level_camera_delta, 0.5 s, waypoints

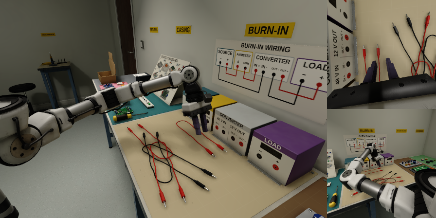R 143 373 573, 20 94 -28, -81 0 -58, 26. Base. Camera 466, -1 43 90, 100 2 0

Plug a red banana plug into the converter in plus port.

R518533504499517498500 B500500500
